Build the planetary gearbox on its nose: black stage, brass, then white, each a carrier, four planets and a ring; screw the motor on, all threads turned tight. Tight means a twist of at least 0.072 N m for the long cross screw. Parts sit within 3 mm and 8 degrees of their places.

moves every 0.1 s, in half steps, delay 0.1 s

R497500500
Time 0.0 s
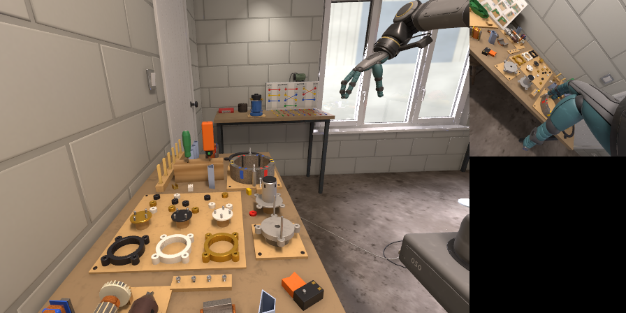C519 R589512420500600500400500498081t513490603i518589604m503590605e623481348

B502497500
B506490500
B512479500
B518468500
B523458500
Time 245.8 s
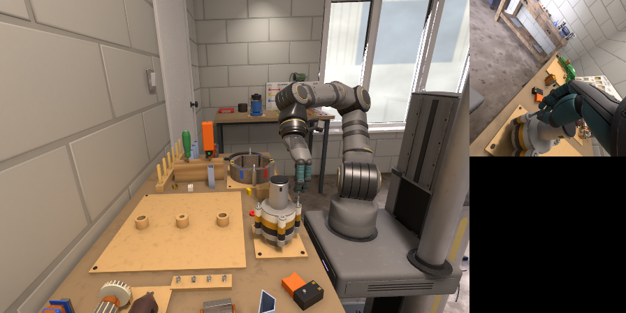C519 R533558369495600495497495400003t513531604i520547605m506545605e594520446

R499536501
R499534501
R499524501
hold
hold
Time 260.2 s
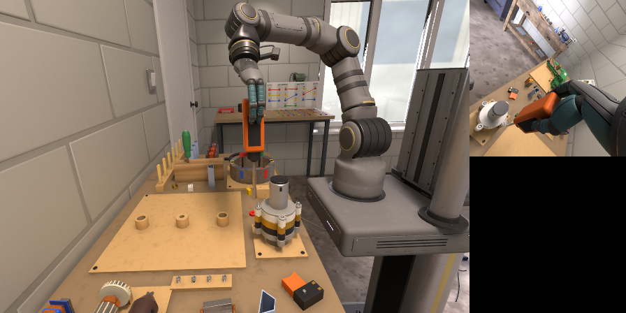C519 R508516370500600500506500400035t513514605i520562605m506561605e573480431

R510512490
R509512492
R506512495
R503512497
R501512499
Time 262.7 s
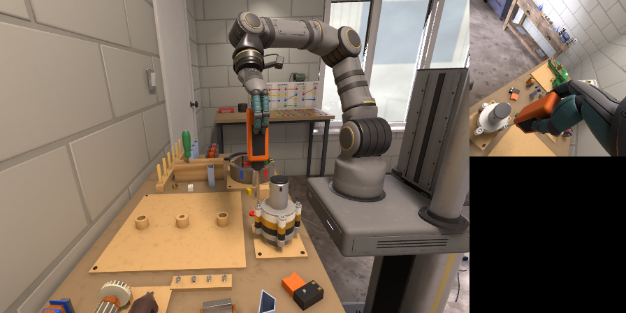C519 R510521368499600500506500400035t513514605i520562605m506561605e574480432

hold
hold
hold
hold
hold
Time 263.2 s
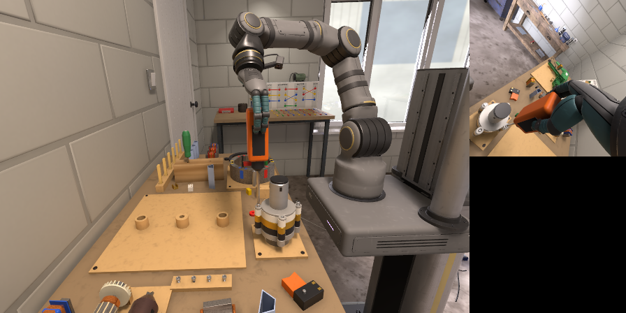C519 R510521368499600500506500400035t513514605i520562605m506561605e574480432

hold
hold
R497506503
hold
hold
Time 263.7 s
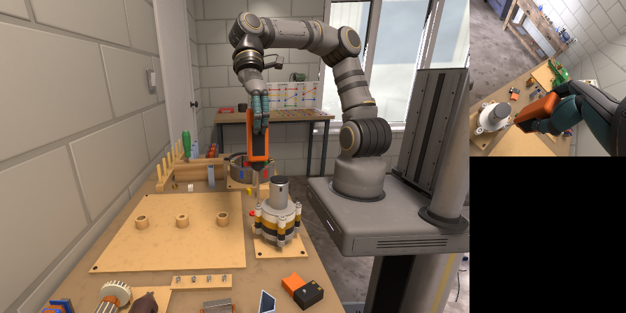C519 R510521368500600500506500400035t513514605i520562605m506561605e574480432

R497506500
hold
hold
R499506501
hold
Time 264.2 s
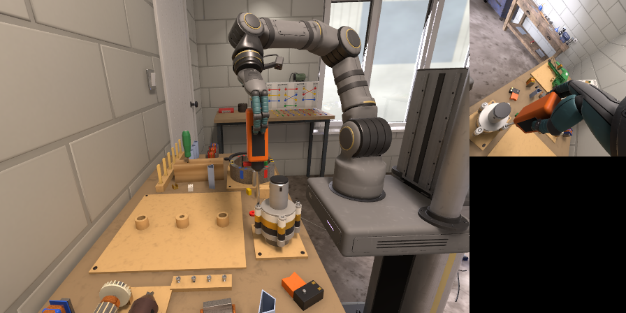C519 R510521368500600500506500400035t513514605i520562605m506561605e573480432

hold
R499506501
Rt503543481i498478493
hold
R499508501
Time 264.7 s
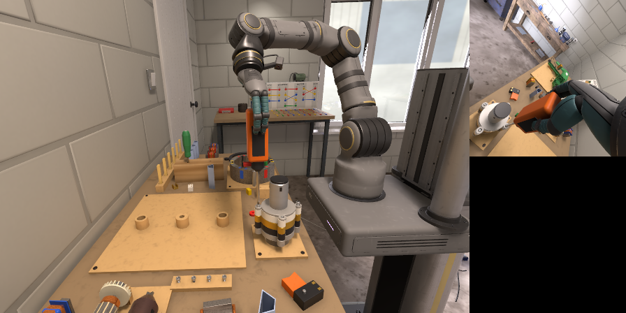C519 R510521368500600500506500400035t513514605i520562605m506561605e574480432

hold
hold
hold
hold
hold
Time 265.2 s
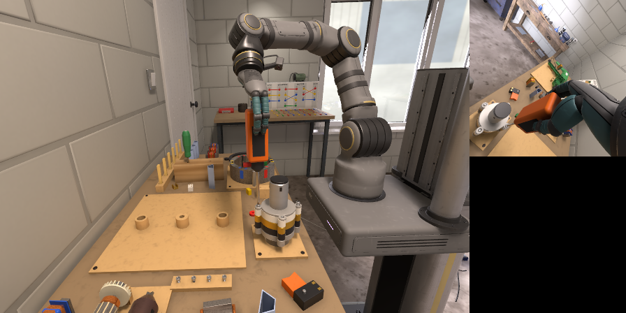C519 R510521368499600499506499400035t511514604i521561605m506562605e574480432

Rt507543482
hold
hold
hold
hold
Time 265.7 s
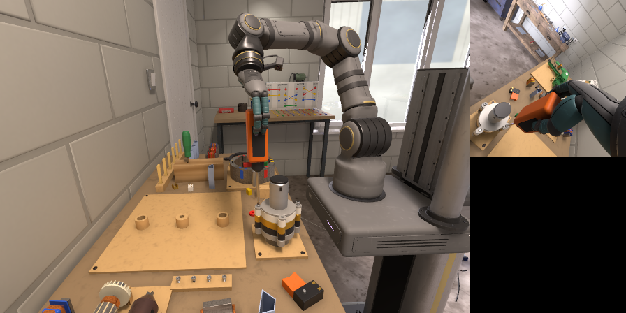C519 R510522368499600499506500400035t513513605i521561605m506561605e574480432

hold
R499506501
hold
hold
hold
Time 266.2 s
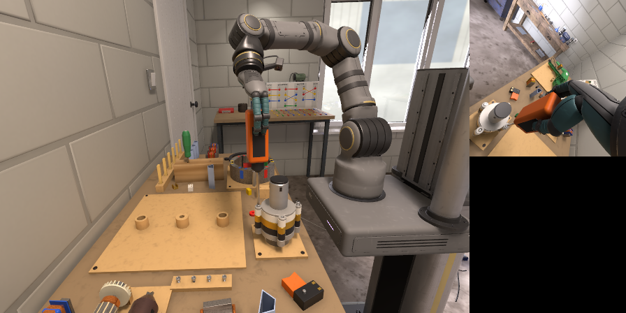C519 R510522368499600500506500400035t511513604i521561605m506562605e574480432

hold
Rt511543482i497480494m498476490
Rt515543481m497475489
Rt519543482
Rt522543482i496483495
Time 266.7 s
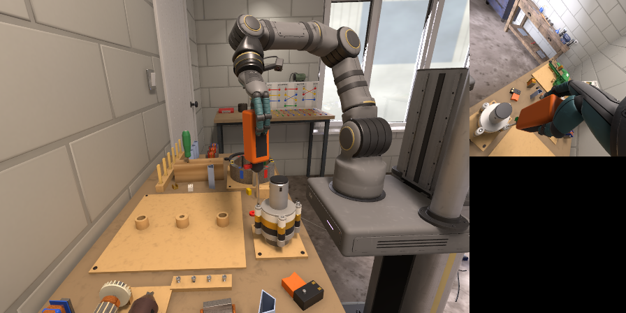C519 R511522368500600499508499400033t501514603i522558605m507563605e573481432

Rt523544481
hold
Rt524545480i497483494
hold
R494506503
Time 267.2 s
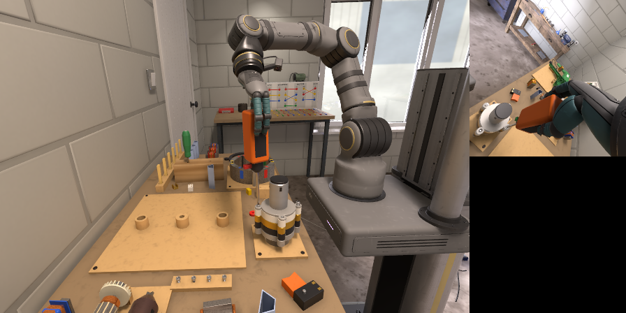C519 R510522368500600499509499400034t502513603i521558605m505563605e573481432

hold
hold
R496508501
Rt523545479i496481493
hold
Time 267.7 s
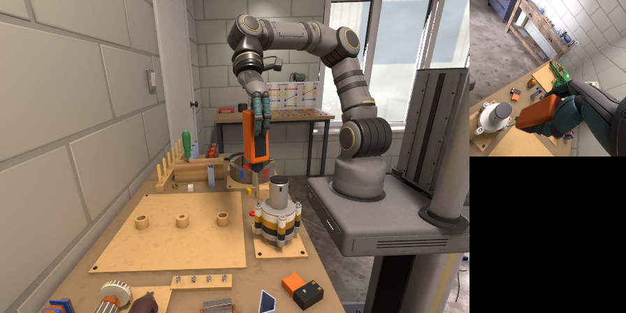C519 R510522368500600499509499400034t503513604i521558605m504563605e573481432

hold
hold
Ri498481494m500476490
hold
R494506503
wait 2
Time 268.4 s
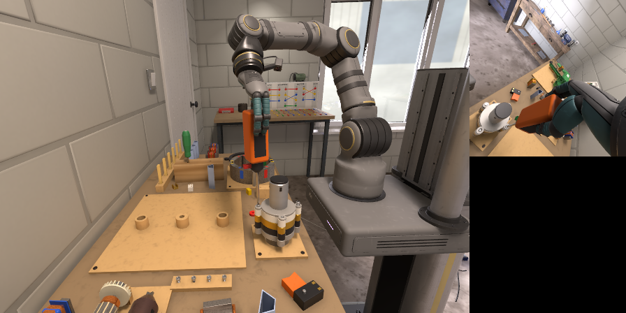C519 R510522368500600499509499400035t505513604i520559605m504562605e573481432

hold
hold
R494504503501496499500
R496500501501488499500
R496496501501480499500t521545479i497479493
R497492503500478500500
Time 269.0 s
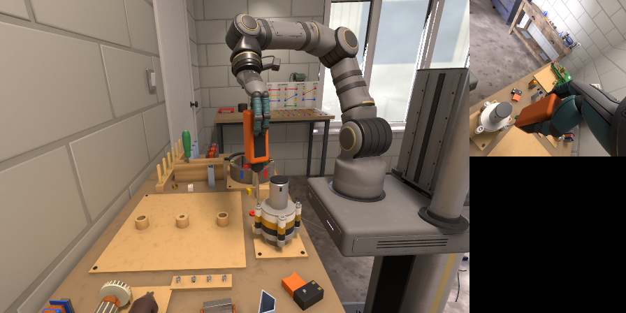C519 R510522368500600500514500401035t508513604i520559605m504562605e572481432

R497490503501480501500
R499488501501484501500
R499486501501488501500
R499484501500488500500t515545479m501479491
R499484501500490500500
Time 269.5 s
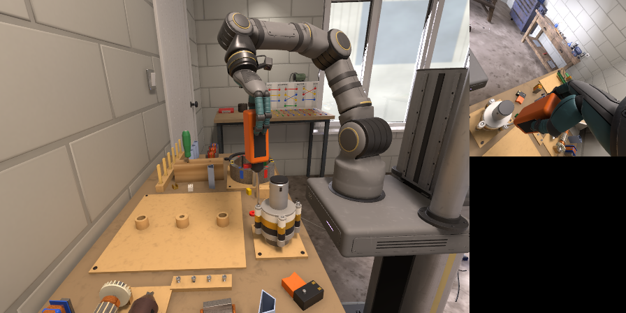C519 R510521368500600500528500404035t515512605i518560605m503560605e567482431

R500482503500490500500t503544482
R501476501
R501470501
R506474495501502501500
R511482482500508500500
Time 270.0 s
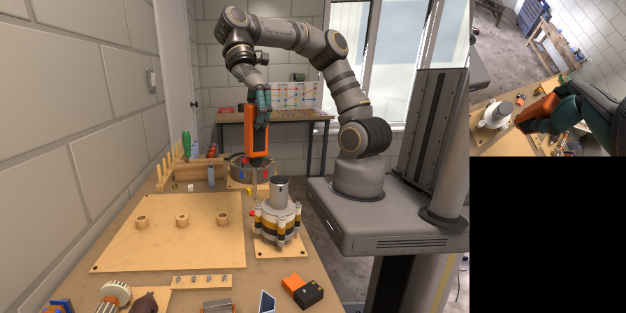C519 R510519368500600500534500406035t515513605i517561606m503560605e565482431

R523486465500512500500
R537488452500518500500
R557492450500520500500
R575496460500522500500e556496522
R588496484500524500500e565510546
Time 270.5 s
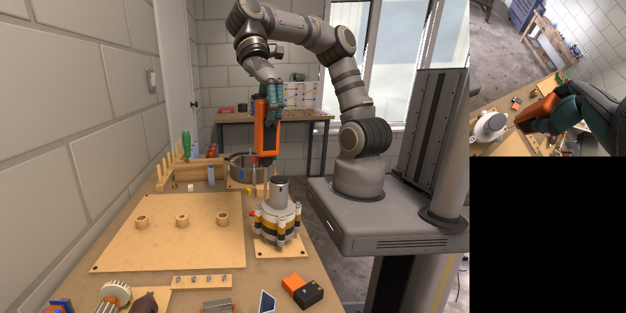C519 R516516361500600500525500403035t515513605i517561606m503560605e569480429

R593496506500524500500
R585496527500524500500
R571498538500520500500
R552498539500516500500
R537498534500512500500
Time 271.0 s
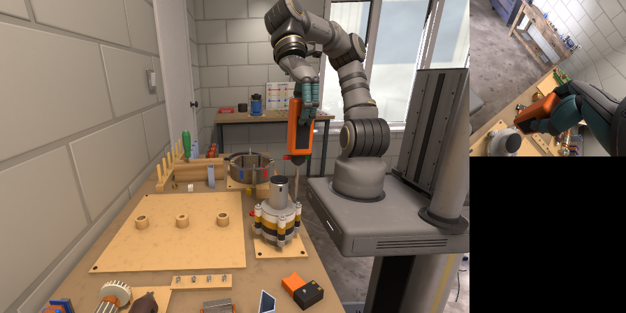C519 R531516362500600500511500401035t515513605i517561606m503560605e582483439

hold
R511498512
hold
R500498503t502544482i500478492
hold
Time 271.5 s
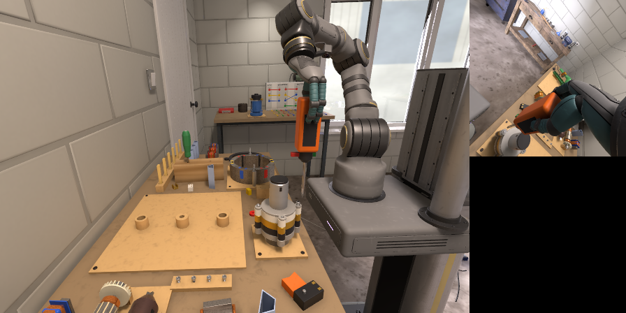C519 R536516366500600500505500400035t515513605i517561606m503560605e587486444

hold
R494502505
R490508510
R488512511
R488514511
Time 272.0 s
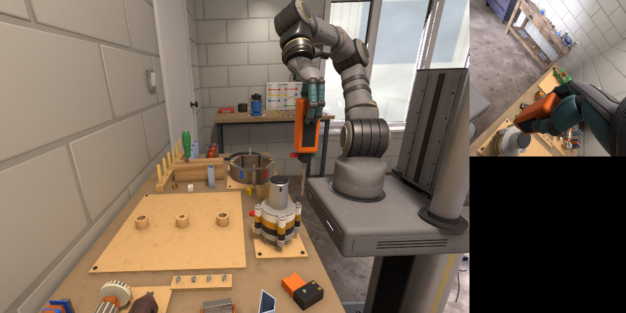C519 R535517367500600500506500400035t514513605i518561605m503560605e587487444

R491512508
R494512505
R497510503
R499512501
R499510501
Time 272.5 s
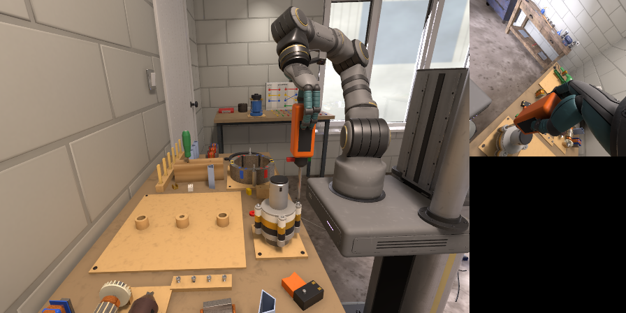C519 R534520368500600500506500400035t514513605i518561605m503560605e587487445

R499510501
hold
hold
R497506500
hold
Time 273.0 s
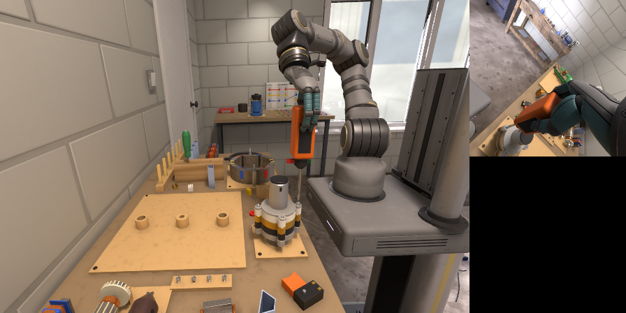C519 R534521368499600500505500400035t514513605i518561605m503560605e587487445

hold
hold
R499506501
hold
hold
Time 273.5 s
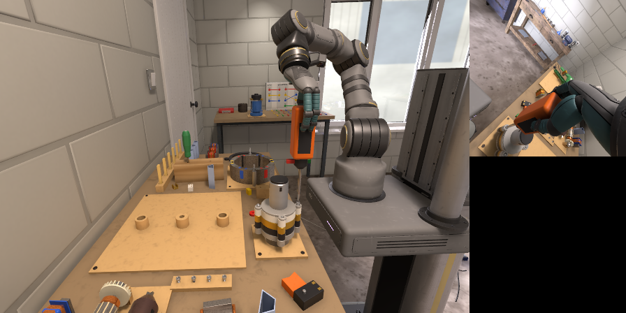C519 R534521368499600500506500400035t514513605i518561605m503560605e587487445

hold
hold
R497506500
hold
hold
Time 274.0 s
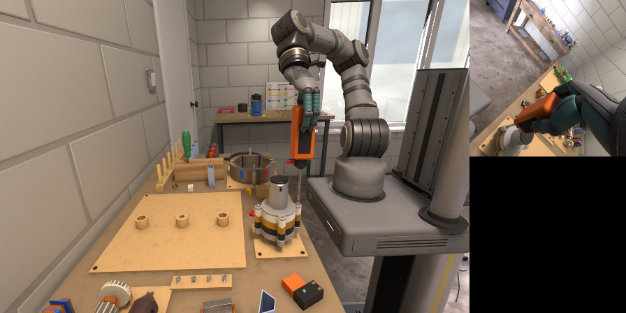C519 R534521368499600500505500400035t514513605i518561605m503560605e587487445

R499506501
hold
hold
hold
hold
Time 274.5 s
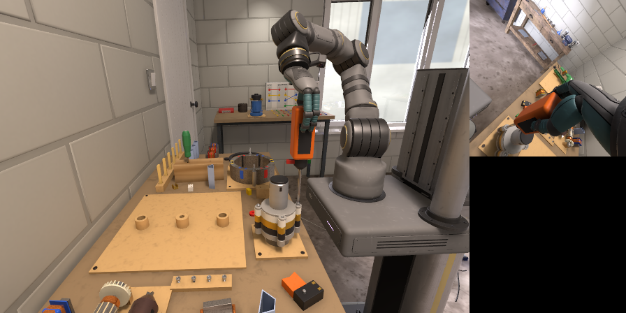C519 R534521368499600500505500400035t514513605i518561605m503560605e587487445

hold
hold
hold
hold
Rt504544482
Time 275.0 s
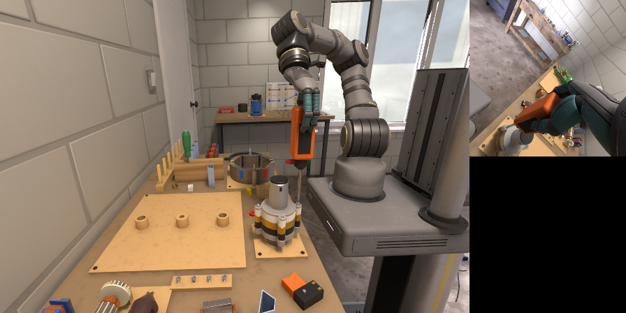C519 R534521368499600500505500400035t514513605i518561605m503560605e587487445

R499506501
hold
hold
hold
hold
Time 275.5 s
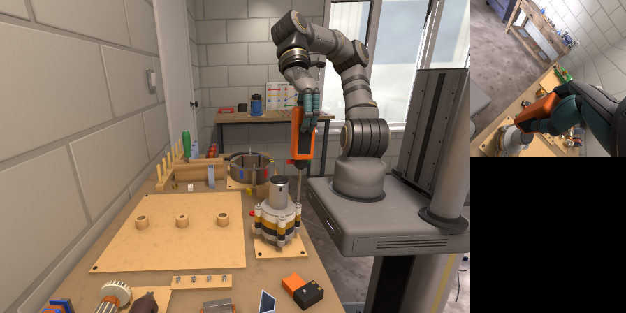C519 R534521368499600500505500400035t515513605i518561605m503560605e587487445

hold
hold
R499508499
hold
hold
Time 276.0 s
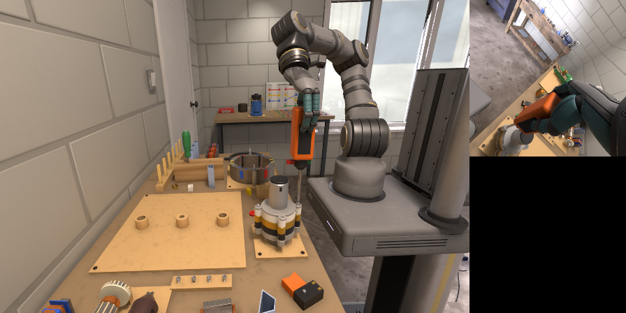C519 R534521368499600500505500400035t515513605i518561605m503560605e587487445

R499506501
hold
hold
hold
hold
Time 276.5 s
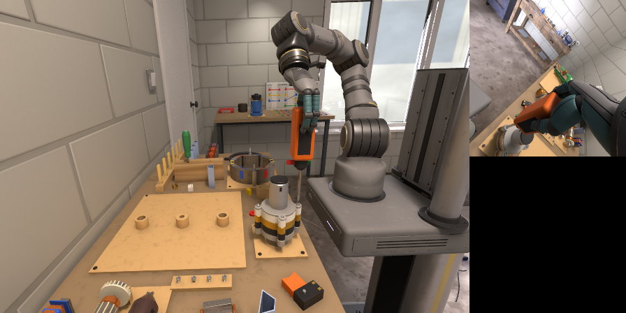C519 R534521368499600500505500400035t515513605i518561605m503560605e587487445

hold
hold
hold
hold
R499506501
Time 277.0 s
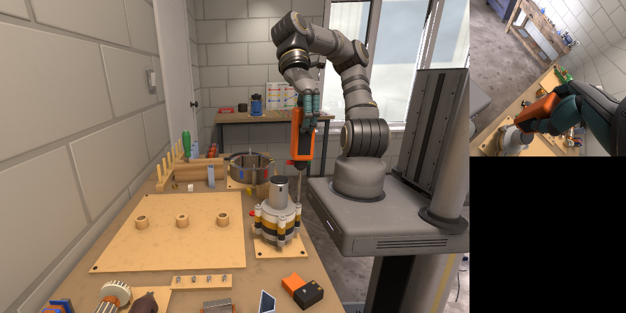C519 R534521368499600500505500400035t515513605i518561605m503560605e587487445

hold
hold
hold
hold
hold
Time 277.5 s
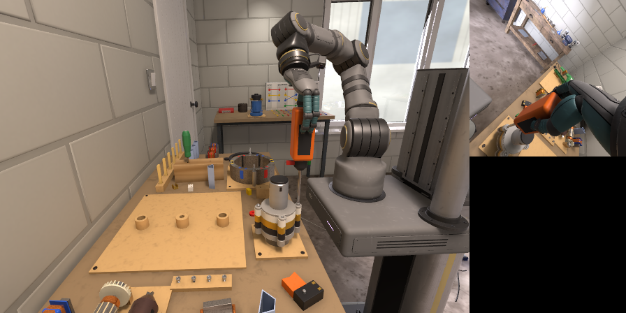C519 R534522368499600500505500400035t515513605i518561605m503560605e587487445

R500506500
hold
hold
R497506500
hold
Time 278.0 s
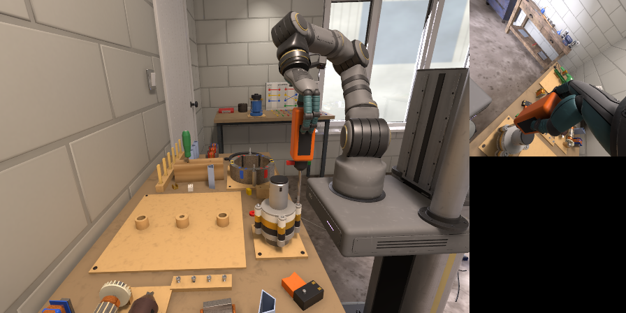C519 R534522368499600500505500400035t515513605i518561605m503560605e588487445

hold
R499506501
hold
hold
hold
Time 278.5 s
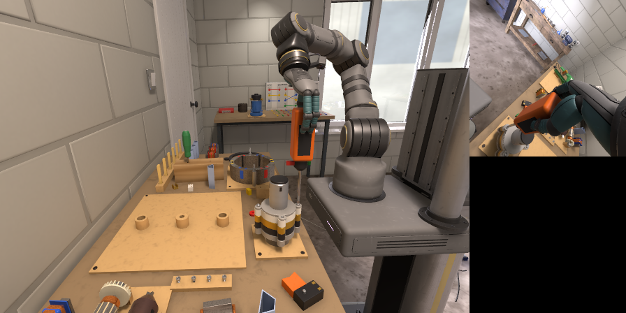C519 R534522368499600500505500400035t515513605i518561605m503560605e587487445

hold
hold
hold
hold
R497506500
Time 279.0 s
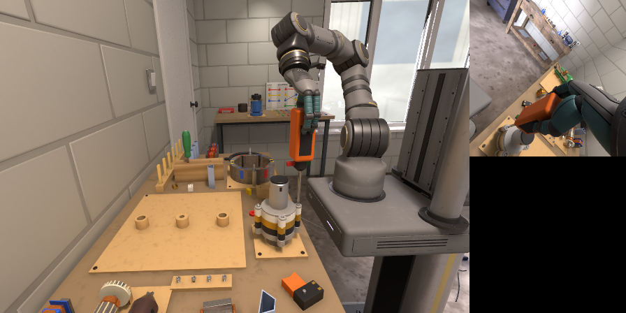C519 R534522368499600500506500400035t509513604i519560605m504561605e587487445

Rt512543481i498479493m500477490
hold
R497506500t516544481i498481494
Rt518544481
Rt521544481m498476490
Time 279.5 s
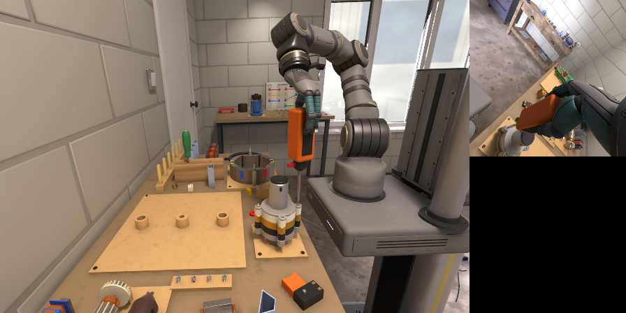C519 R534522368500600499507499400034t501513603i519558605m507562605e587487445

Rt523544481
Rt524545480
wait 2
Rt523545480i497481494m496475489
hold
R499506501501504499500
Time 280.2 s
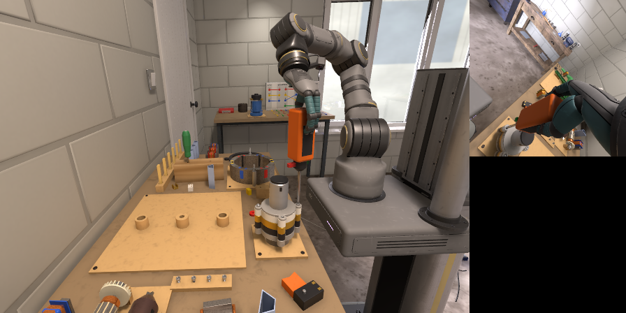C519 R534522368500600499508499400034t504513603i520558605m510562605e587487445

Rt522545479m493474488
hold
hold
Rm501477490
Rt521546479i499481494m503479491
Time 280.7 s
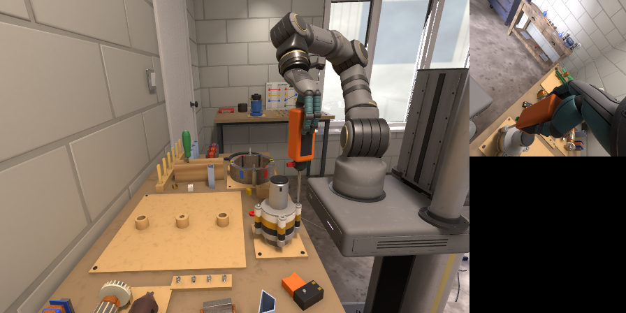C519 R534522368500600499508499400035t506512604i518559605m501561605e587487445

hold
Rm501477490
hold
hold
Ri499480493m498476489
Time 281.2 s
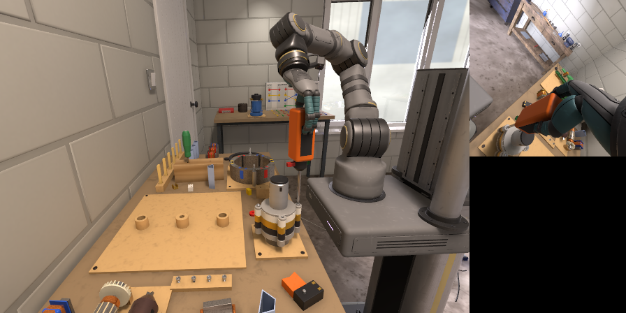C519 R534522368500600500508500400035t509512604i518559605m507561605e587487445

hold
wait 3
R499502501500494500500
R499498501500486500500
R499494501500478500500
R499492501501478499500
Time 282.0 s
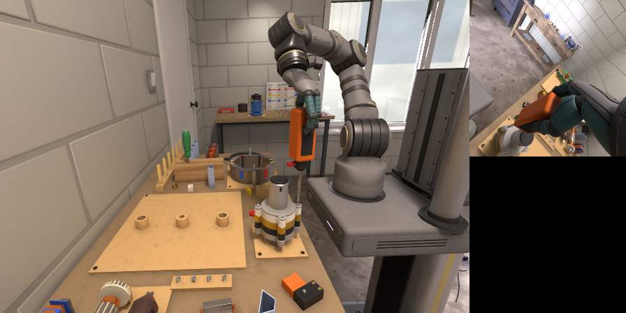C519 R534522368500600500511500401035t512512604i520560605m508561605e586487445

R499488501501480499500
R500486503500484500500t514545480i497478493
R500484503500486500500
R501484501500488500500
R501482501500488500500
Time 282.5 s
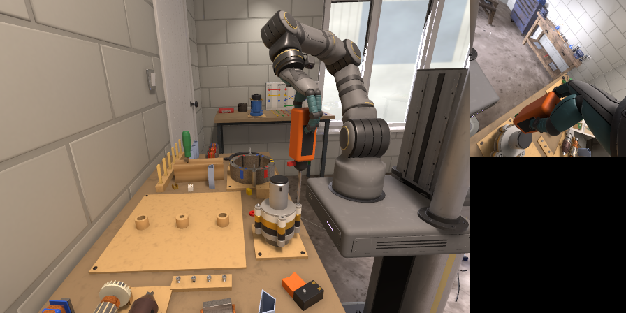C519 R534521368500600500526500404035t518513604i518561605m507560605e581487444

R501480501500490500500t500543482i500478492m498479491
R501476501500494500500
R500468503e492498500
R497466506501502501500
R491460511500508500500
